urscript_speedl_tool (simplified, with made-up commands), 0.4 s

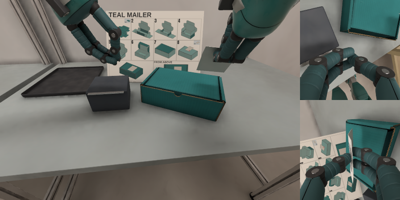R 160 62 265, 20 70 69, -19 72 -67, 0, tips 0 -5 145, 12 8 146, -12 8 146. L -86 83 285, 47 87 11, 86 -43 -29, 0, tips 0 4 144, 12 -1 145, -12 -1 145. Base. Head 16 37. Camera 258, 0 60 80, 100 0 0

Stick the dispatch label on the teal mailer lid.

right: speedl(in_tool([-0.087, -0.089, 0.105, 0.00, 0.14, 0.13]), a=5)
right: rq_move(255)
right: set_thumb([0.000, 0.000, 0.000])
right: set_index([0.000, 0.000, 0.000])
right: set_middle([0.000, 0.000, 0.000])
left: speedl(in_tool([0.130, 0.083, 0.117, -0.01, -0.02, 0.04]), a=5)
left: rq_move(255)
left: set_thumb([0.000, 0.000, 0.000])
left: set_index([0.000, 0.000, 0.000])
left: set_middle([0.000, 0.000, 0.000])
set_base([0.000, 0.000, 0.000])
set_head([0.00, 0.00])
